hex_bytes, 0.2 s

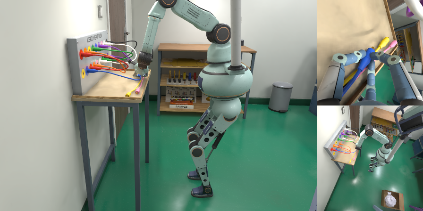R -123 398 1621, -18 58 80, 79 -40 46, 13, tips 0 -19 147, 7 4 145, -12 10 146. Base. Camera 1245, 1 36 93, 100 -1 0

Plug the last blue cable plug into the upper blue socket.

897854787800800800FF18007E680C81F8098227EC80F817800800800
